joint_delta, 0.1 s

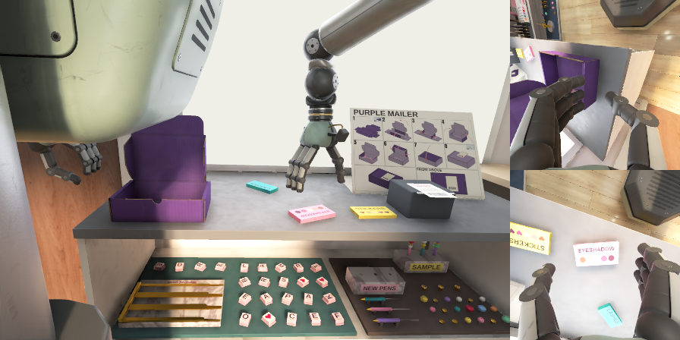R joints 109 53 -127 104 -72 8 25, 476 -355 821, -10 -5 -99, -39 92 -1, 125, tips 0 -72 145, 23 71 147, 0 70 147, -23 71 147. L joints 87 68 -105 111 -48 19 46, 465 210 831, 1 -60 -80, -1 80 -60, 31, tips 0 25 145, 23 -23 146, 0 -23 146, -23 -23 146. Torso joints 671. Base. Camera -163 -166 1029, 96 -4 -28, -4 -100 4

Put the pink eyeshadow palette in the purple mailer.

R497498500499502498502501t500499500i500500500m500500500r500501500 L500500500500500501500501t500500500i500500500m500500500r500500500 B500500500
